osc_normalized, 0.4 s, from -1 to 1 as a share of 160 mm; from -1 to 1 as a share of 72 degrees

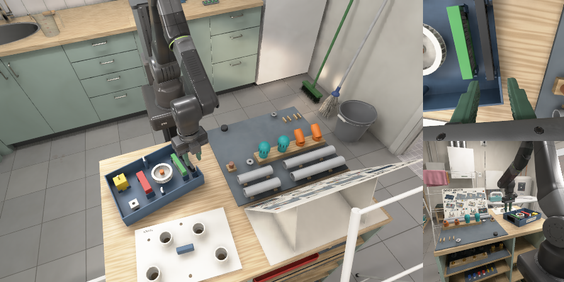R 539 -21 102, 0 -1 -100, -19 98 -1, 34. Base. Camera 1084 -108 800, -64 19 -74, 33 94 -5

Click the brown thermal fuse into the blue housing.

[0.108, 0.579, -0.075, 0.003, 0.001, -0.012, 0.38, 0.000, 0.000, 0.000]
